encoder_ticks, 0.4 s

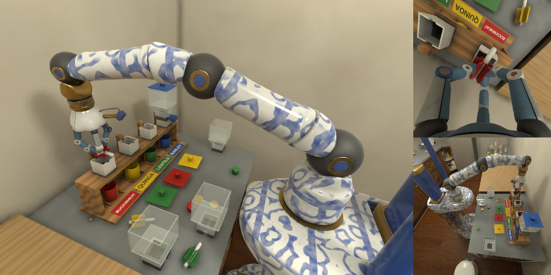R joints -8 61 4 39 -11 82 -77, 686 75 223, 0 -12 -99, 1 99 -12, 10, tips 0 -18 144, 6 9 140, -5 9 140. Torso joints 577. Base. Camera 211 476 609, 27 -82 -51, -93 -35 7
1956,2737,2098,2494,1924,2980,1166,10,0,-18,144,6,9,140,-5,9,140,577,0,0,2048

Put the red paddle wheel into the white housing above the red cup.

1949,2731,2092,2523,1918,2959,1182,13,0,8,128,-15,-8,121,16,-9,121,577,0,0,2048
